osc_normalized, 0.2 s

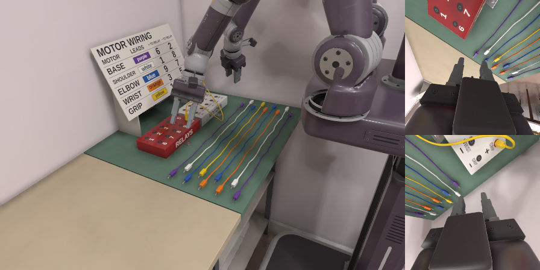R 495 -216 142, 17 -41 -90, 89 -32 32, 39. L 475 194 140, 12 38 -92, -92 -31 -25, 39. Base. Camera 17 814 565, 45 -72 -53, -86 -51 -4

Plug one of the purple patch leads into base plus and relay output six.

[-0.088, -0.029, -0.067, -0.237, 0.210, 0.157, 0.17, -0.037, 0.164, -0.066, 0.234, 0.182, -0.150, 0.17, 0.000, 0.000, 0.000]
